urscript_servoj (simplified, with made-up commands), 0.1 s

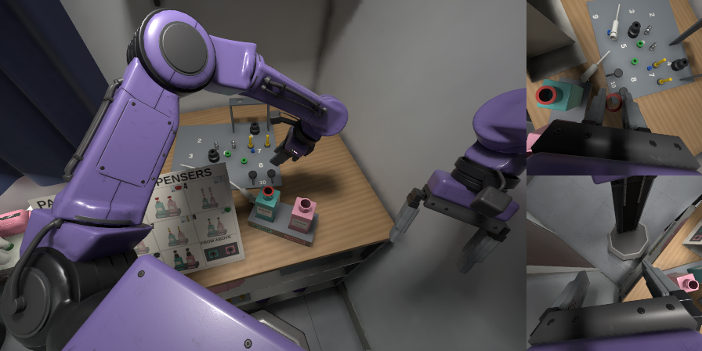R joints 162 -4 14 109 35 -97 42, 362 -146 312, -48 0 -88, 0 100 0, 94. L joints 122 10 35 85 -36 -93 -3, 534 205 175, -6 50 -87, 99 15 1, 30. Torso joints 773. Base. Head 28 54. Camera 115 33 700, 52 27 -81, 46 -89 0
right: servoj([2.8259, -0.0661, 0.2469, 1.8997, 0.6190, -1.6848, 0.7249])
right: rq_move(0)
left: servoj([2.1253, 0.1700, 0.6064, 1.4854, -0.6224, -1.6181, -0.0448])
left: rq_move(172)
set_torso([0.773])
set_base([0.000, 0.000, 0.0000])
set_head([0.4822, 0.9418])

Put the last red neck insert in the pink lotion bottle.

right: servoj([2.8267, -0.0653, 0.2465, 1.9004, 0.6188, -1.6840, 0.7241])
left: servoj([2.1682, 0.0031, 0.6256, 1.4092, -0.2490, -1.7626, 0.2817])
left: rq_move(186)
